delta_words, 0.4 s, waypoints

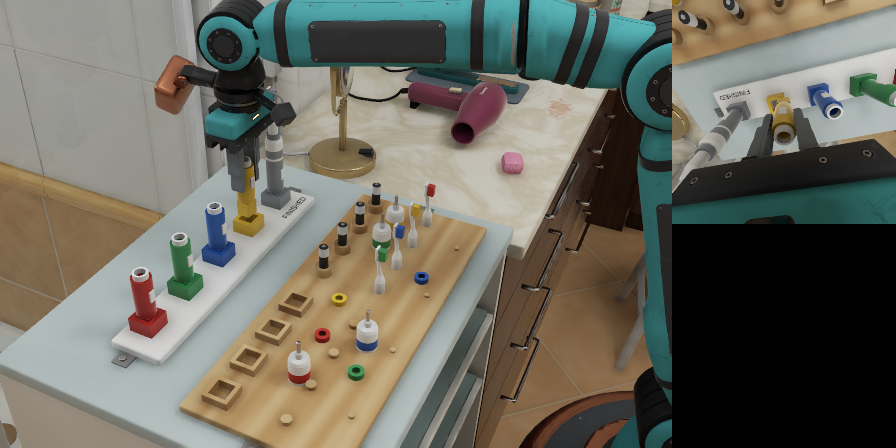R -128 626 1001, 0 100 -1, -45 0 -89, 27. Camera 735, 1 58 82, 100 -1 0

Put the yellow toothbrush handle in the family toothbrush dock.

R left 2 down 17 away 19 tipaway 1 close 27
